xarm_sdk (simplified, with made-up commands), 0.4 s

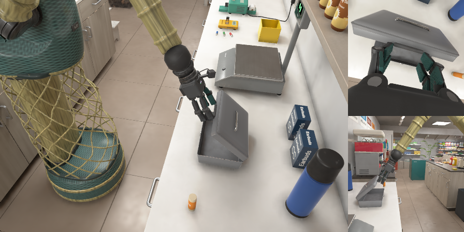R 863 -319 1070, 50 1 -87, 0 -100 -1, 70. Camera 886 -1044 1694, -15 72 -68, 98 21 1
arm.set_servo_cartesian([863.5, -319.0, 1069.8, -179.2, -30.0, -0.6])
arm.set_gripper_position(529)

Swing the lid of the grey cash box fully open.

arm.set_servo_cartesian([906.3, -318.3, 1104.5, -179.8, -24.4, -0.4])
arm.set_gripper_position(386)
